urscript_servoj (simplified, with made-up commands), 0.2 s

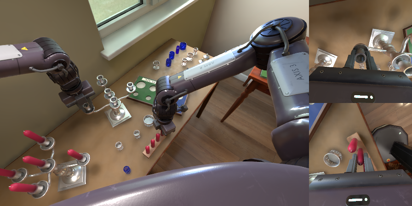R joints 92 29 -125 110 -57 -9 63, 381 -119 857, 0 0 -100, -97 -25 0, 17. L joints 107 32 -126 91 -63 14 -8, 522 190 960, 0 0 -100, 41 -91 0, 26. Torso joints 799. Base. Camera 125 -17 1498, 54 -13 -83, -24 -97 0
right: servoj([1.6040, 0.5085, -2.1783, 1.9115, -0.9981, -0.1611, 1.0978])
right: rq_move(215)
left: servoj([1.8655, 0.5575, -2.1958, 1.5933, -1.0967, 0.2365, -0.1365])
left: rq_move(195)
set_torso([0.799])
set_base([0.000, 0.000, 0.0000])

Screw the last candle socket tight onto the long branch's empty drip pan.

right: servoj([1.6015, 0.5072, -2.1793, 1.9082, -0.9965, -0.1613, 1.0962])
right: rq_move(255)
left: servoj([1.8639, 0.5559, -2.1974, 1.5902, -1.0957, 0.2376, -0.6192])
left: rq_move(254)
set_torso([0.800])
set_base([0.000, 0.000, -0.0001])
